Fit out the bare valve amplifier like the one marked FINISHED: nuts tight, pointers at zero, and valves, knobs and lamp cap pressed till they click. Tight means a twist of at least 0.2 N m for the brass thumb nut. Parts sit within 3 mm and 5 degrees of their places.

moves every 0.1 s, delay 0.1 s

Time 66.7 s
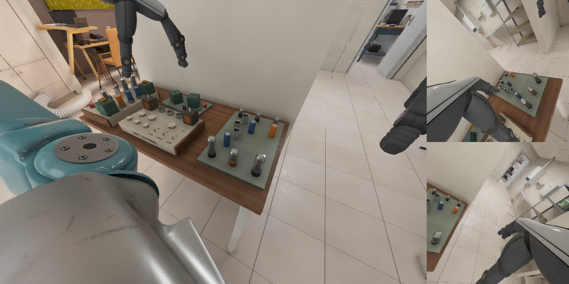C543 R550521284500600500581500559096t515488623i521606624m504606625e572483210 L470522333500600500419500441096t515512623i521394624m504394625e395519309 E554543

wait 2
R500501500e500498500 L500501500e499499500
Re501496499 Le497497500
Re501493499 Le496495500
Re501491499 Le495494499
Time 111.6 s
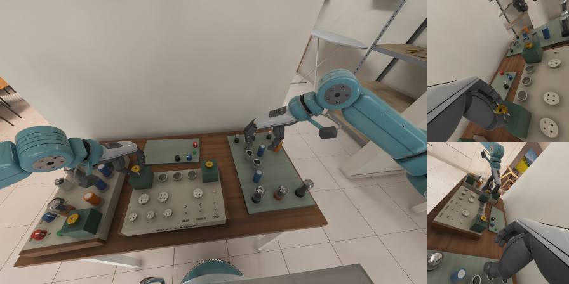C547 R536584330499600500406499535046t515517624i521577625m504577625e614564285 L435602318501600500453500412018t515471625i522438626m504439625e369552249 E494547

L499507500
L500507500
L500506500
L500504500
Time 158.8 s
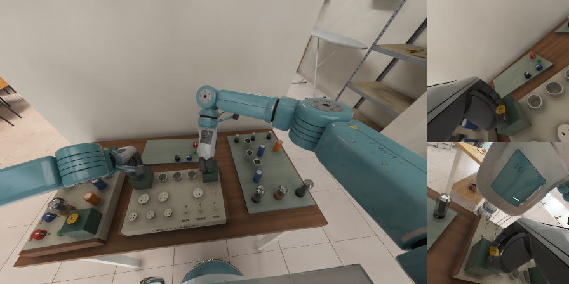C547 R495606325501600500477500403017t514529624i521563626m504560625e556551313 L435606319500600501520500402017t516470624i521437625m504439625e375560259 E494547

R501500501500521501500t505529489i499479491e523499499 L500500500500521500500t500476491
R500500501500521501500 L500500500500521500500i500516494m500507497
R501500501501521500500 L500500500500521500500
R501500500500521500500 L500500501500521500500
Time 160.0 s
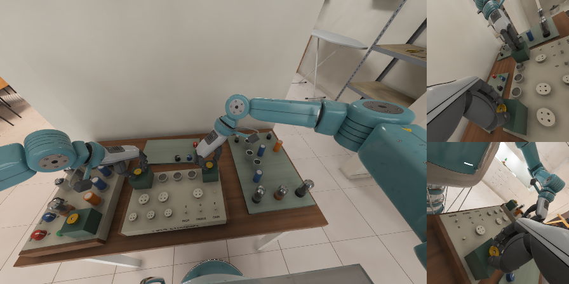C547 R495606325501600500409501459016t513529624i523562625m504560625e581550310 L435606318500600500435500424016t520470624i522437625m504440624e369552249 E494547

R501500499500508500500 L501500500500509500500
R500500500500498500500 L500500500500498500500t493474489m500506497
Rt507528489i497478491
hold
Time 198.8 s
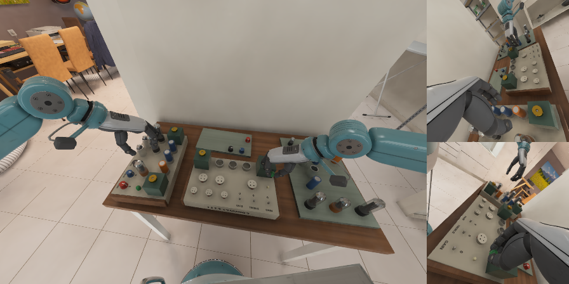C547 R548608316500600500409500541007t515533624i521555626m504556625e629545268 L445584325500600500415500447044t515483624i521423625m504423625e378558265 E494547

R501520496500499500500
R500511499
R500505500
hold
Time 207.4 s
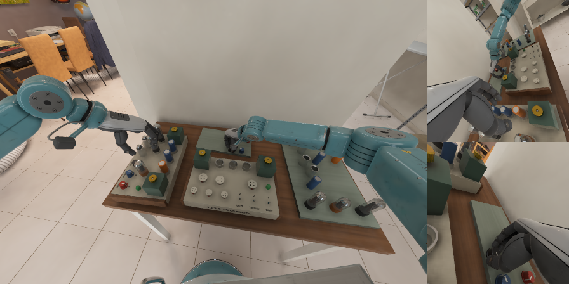C547 R519630366500600500455500589017t516529625i521562625m504560626e589562305 L445584325500600500415500447044t515483624i521423625m504423625e378558265 E494547

R501486490500492500500m501493497
R501481484500487500500t500511497
R500479479500484500500
R500479476500482500500t500512496
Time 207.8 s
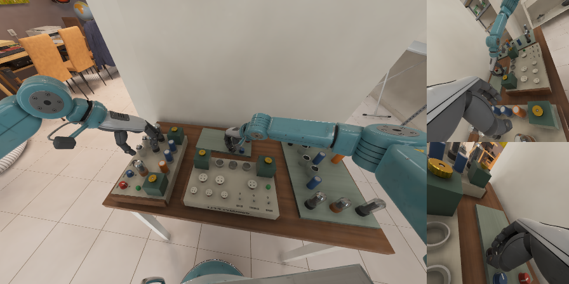C547 R519624362500600500445500584016t516530625i522562625m504560626e593559303 L445584325500600500415500447044t515483624i521423625m504423625e378558265 E494547

R501478476500481500500t500514496i499493498m500493497
R501478475500480500500t500516495i499492497m500492497e515482494
R501481475500480500500i499491497
R501485476499481500500
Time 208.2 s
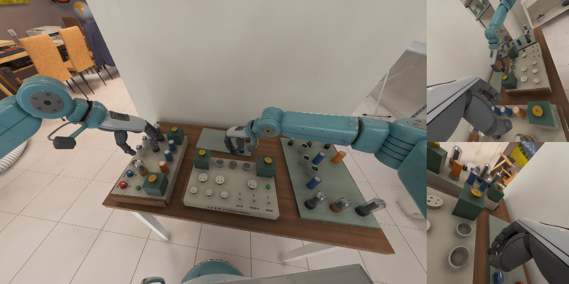C547 R520616351500600501425499566015t516530625i521562625m504560626e600553301 L445584325500600500415500447044t515483624i521423625m504423625e378558264 E494547

R501491476499481500500
R501496476499481500500
R501499475499481500500
R501500475499481500500t500514496i499494498m501493497
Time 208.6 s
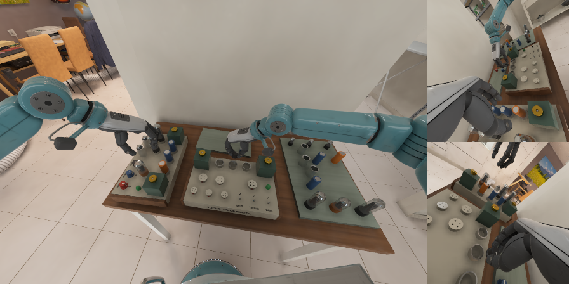C547 R520612341500600501409500542015t516530625i521561625m504560626e605550298 L445584325500600500415500447044t515483624i521423625m504423625e378558264 E494547

R501500476500481500500t500511497i499495499m501494497
R501500476500480500500
R501500475500480500500
R501501475499481500500i500494498
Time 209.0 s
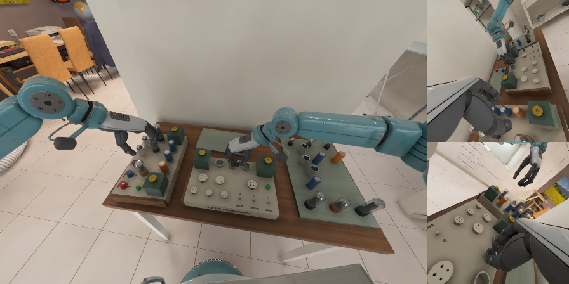C547 R521611331500600501401500515016t516530625i521562625m504560626e607551296 L445584326500600500415500447044t515483624i521423625m504423625e378558265 E494547

R501502475499481500500
R500502476500481500500e500500500
R500501476500481500500
R501501476500481499500
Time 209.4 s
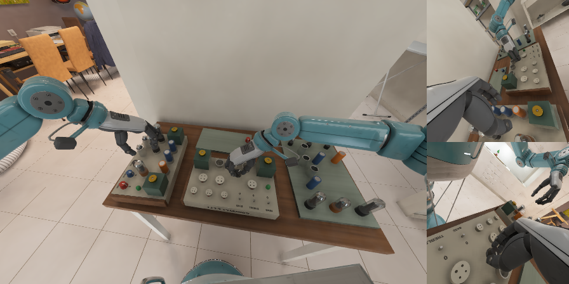C547 R521612320500600500401500487016t516530625i521562625m504560626e608551295 L445584326500600500415500447044t515483624i521423625m504423625e378558265 E494547

R501503475499481499500
R501505475499481500500
R501507477500482500500
R501508478500483500500
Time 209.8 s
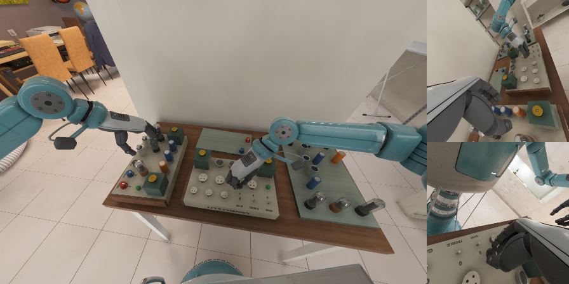C547 R522613310500600500408500460016t516530625i521562625m504560626e607553296 L445584326500600500415500447044t515483624i521423625m504423625e378558265 E494547

R500506483500487500500
R500504490500491500500
R500503495
hold
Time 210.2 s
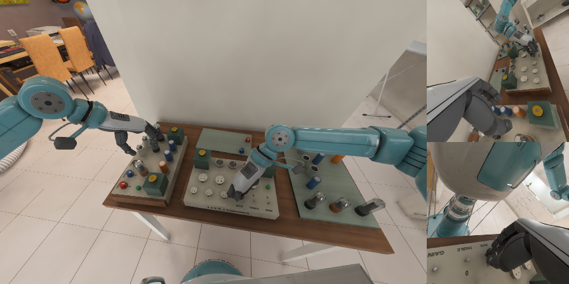C547 R522616303500600501418500443016t516530625i521562625m504560626e606555296 L445584326500600500415500447044t515483624i521423625m504423625e378558265 E494547

hold
hold
R500500500500498499500
R500501500502496498500
R499503499502496497500
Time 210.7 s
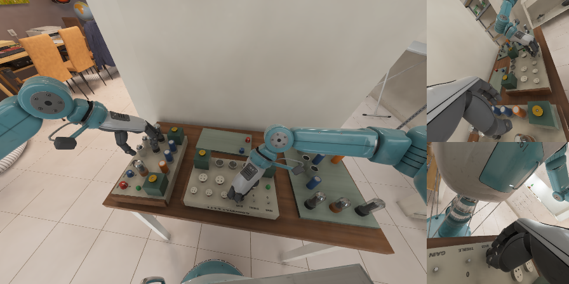C547 R522616302500600501419501442016t516530625i521562625m504560626e605555297 L445584326500600500415500447044t515483624i521423625m504423625e378558265 E494547

R499505499502496498500
R500506500e497498503
R500507500501499499500
R500505500
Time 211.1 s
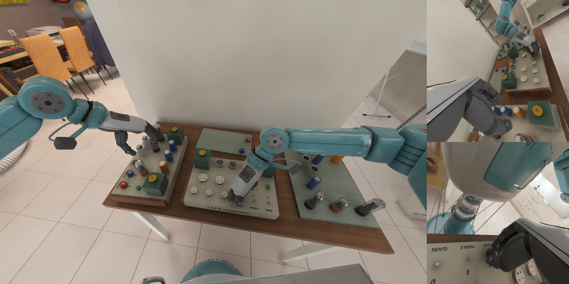C547 R522618302503600503422505437016t516530625i521562625m504560626e603554298 L445584325500600500415500447044t515483624i521423625m504423625e378558265 E494547

R500504500500500500500
hold
hold
hold
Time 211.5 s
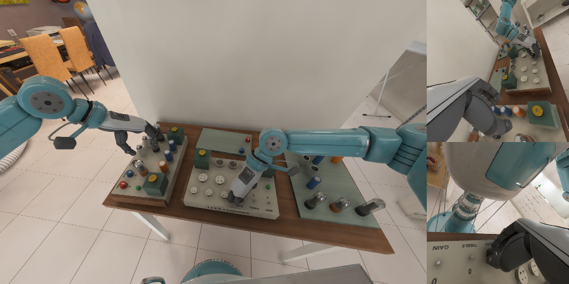C547 R522620302503600504422505437016t516530625i521562625m504560626e603555298 L445584325500600500415500447044t515483624i521423625m504423625e378558265 E494547

Rt499517495i500492497m500491496
R500501500501500500500t500518494i500491497
R500502500501499500500t500519494
R500503499m501491496
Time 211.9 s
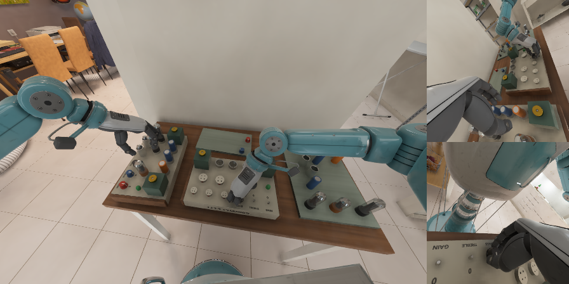C547 R522620302503600505422505437015t516530625i522561625m504560626e603555298 L445584325500600500415500447044t515483624i521423625m504423625e378558265 E494547

R500505499
R500507499500500499500t500520494i499491497m501490496
R501508499t501522492i499489496m501489495
R501508499t501525491i499488496
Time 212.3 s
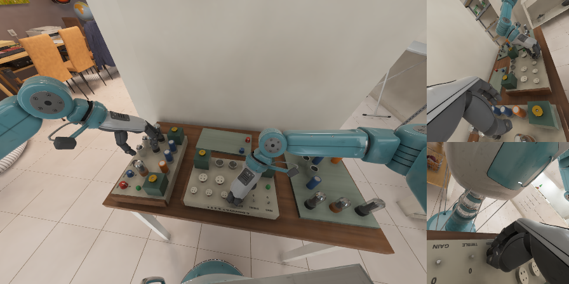C547 R522621302504600505423506437015t516530625i522561625m504559625e603555299 L445584326500600500415500447044t515483624i521423625m504423625e378558265 E494547

Rt501526490i499487496m500489495
hold
Ri498488496
hold
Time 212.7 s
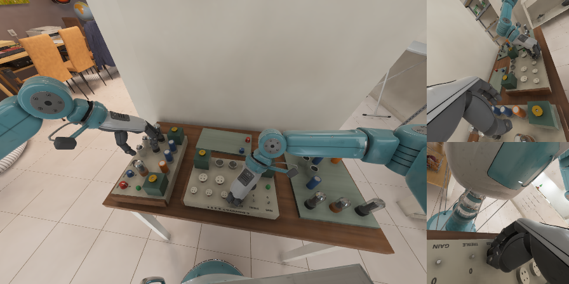C547 R522621302504600505423506437014t515530624i521560625m503558624e603556299 L445584326500600500415500447044t515483624i521423625m504423625e378558265 E494547

R501506500
R501505500
R501502500500500500500
R500501500t501514496i500494498m501495498
R500501500t501500500i500499500m500499500
Rt500499500i500501500m500501500
Rt500499500i500502500m500501500
Rt500499500i500502500m500502500
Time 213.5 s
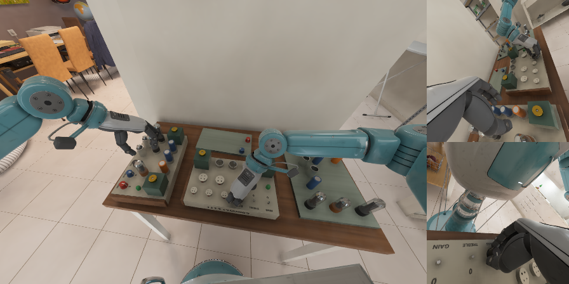C547 R522621302503600505423506437017t516528625i521561625m503559625e603555298 L445584325500600500415500447044t515483624i521423625m504423625e378558265 E494547

Rt500498500i500503500m500503500
Rt500492500i500510500m500511500
Rt500494500i500511500m501512500
Rt500496499i500511500m501508500
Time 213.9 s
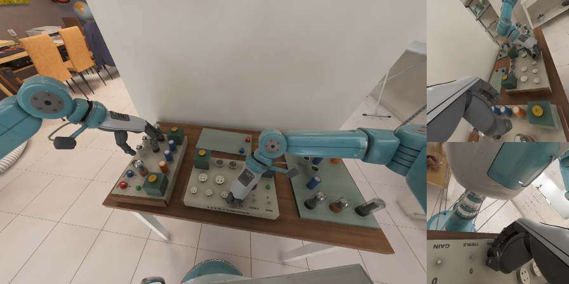C547 R522621302504600505423506437028t515523625i521567625m503566625e603556298 L445584325500600500415500447044t515483624i521423625m504423625e378558265 E494547

Ri500508500
Rt500501500i499506501
hold
hold
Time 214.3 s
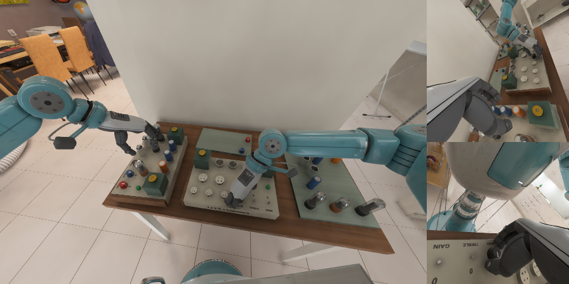C547 R522621302504600505423506437037t515521624i521575625m504572625e603556298 L445584325500600500415500447044t515483624i521423625m504423625e378558265 E494547

Ri500502500
Ri500501501
hold
R500499500i501500501
R500495501i501500500
R500488503500501500500t500499500i501501500m500501501
R501481507500504500500i500499500
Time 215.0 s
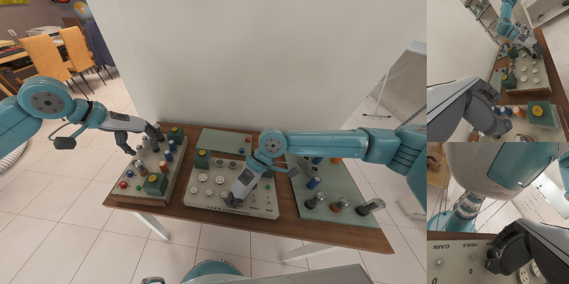C547 R522620302504600505423506437036t515522625i521575626m504572625e603555298 L445584325500600500415500447044t515483624i521423625m504423625e378558264 E494547

R503480513500508501500i500498499m500501500
R504483521500513501500t500499500
R505487527500517501500
R505490530500518501500
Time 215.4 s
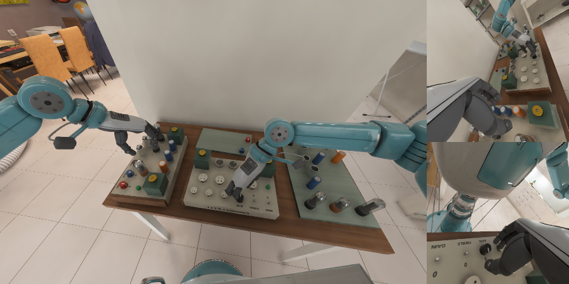C547 R523613307503600504416505446037t515521625i521573625m504573625e605552297 L445584325500600500415500447044t515483624i521423625m504423625e378558265 E494547

R505492530500519501500
R506493531500519501500e505493497
R506494531500519501500e504493498
R506495531500519501500e502495499
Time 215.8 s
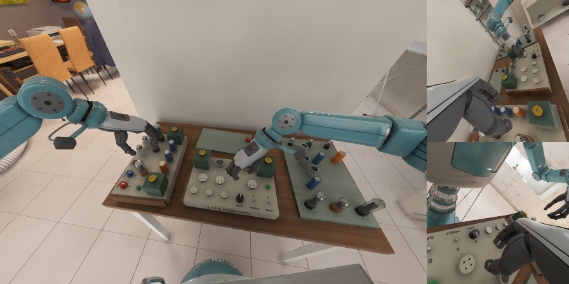C547 R525609320503600503405504470037t515521625i521573625m504573625e608550296 L445584325500600500415500447044t515483624i521423625m504423625e378558265 E494547

R505496530500519501500
R505497531501518501500
R505499530501518501500
R506501530500519501500
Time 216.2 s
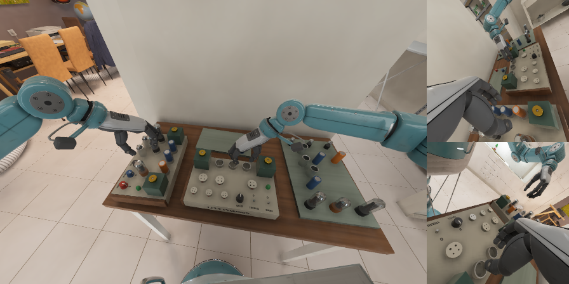C547 R527607333502600502400502497037t515521625i521573625m504573625e608548296 L445584325500600500415500447044t515483624i521423625m504423625e378558265 E494547

R506505531500519501500
R505510531500519501500
R505517530500519501500
R506523530500519501500e492505506
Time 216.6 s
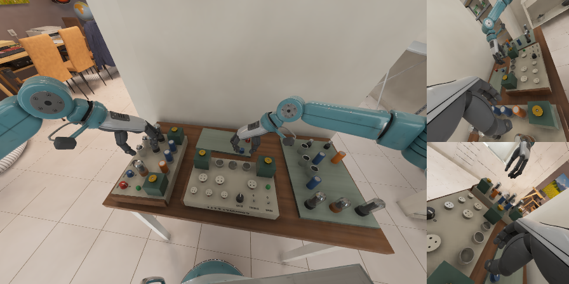C547 R529609346501600501403501525037t515521625i521573625m504573625e607549297 L445584325499600500415500447044t515483624i521423625m504423625e378558265 E494547

R506525530500518501500
R506524529500517500500
R504521524500515500500
R503516517500511500500
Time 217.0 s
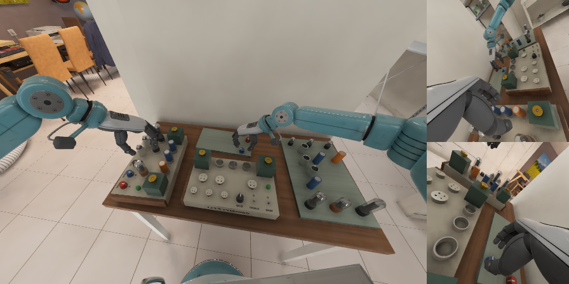C547 R532620360500600500414500552037t515521625i521573625m504573625e601553300 L445584325499600500415500447044t515483624i521423625m504423625e378558265 E494547

R502509509501506500500
R501504504501502500500
hold
R500500500
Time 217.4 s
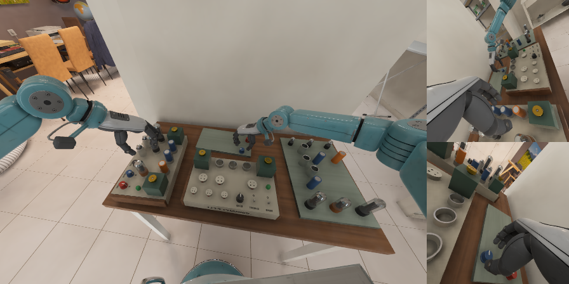C547 R532623363500600500419500558037t515521625i521573625m504573625e600554301 L445584325500600500415500447044t515483624i521423625m504423625e378558265 E494547

hold
R500500499
R500503499
R499507499t500503499i500499500m500498500
R499512500t500506499i500497500m500495500
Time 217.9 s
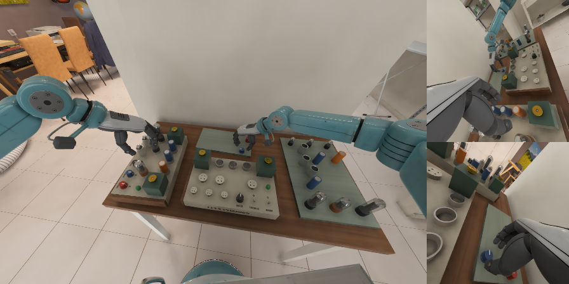C547 R532623363500600500419500558037t515521625i521573625m504573625e600554301 L445584325500600500415500447044t515483624i521423625m504423625e378558265 E494547

R499515500t500505500
R499513500i500497500m500495500
R500508500t500503500i500497500m500495500
R500504500t500504500i500497500m500495500
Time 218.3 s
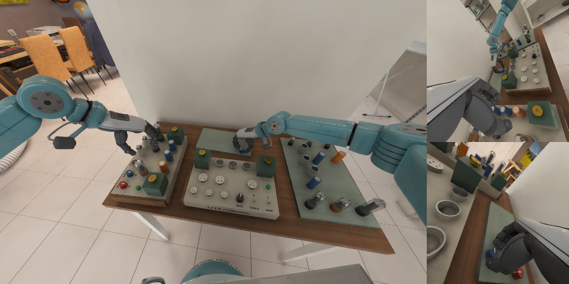C547 R532629363500600500419500558027t515526624i521569625m504567625e599557301 L445584325500600500415500447044t515483624i521423625m504423625e378558265 E494547

R500501500i500497500m500495500
Rt500503500i500497500m500495500
Rt500499500i500497500m500498500
Ri500497501m500501500
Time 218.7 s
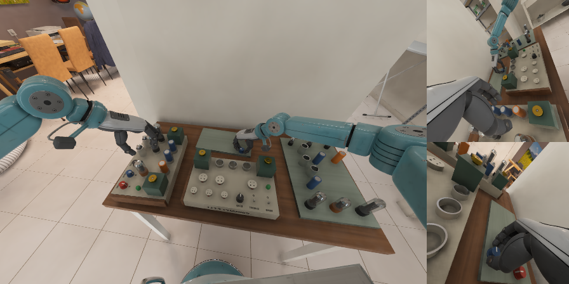C547 R532630363500600500419500558021t516529624i521566625m504563626e598558301 L445584325500600500415500447044t515483624i521423625m504423625e378558265 E494547

Ri500497501
Ri500496500
Ri500494500
R500497501500502500500i500493500
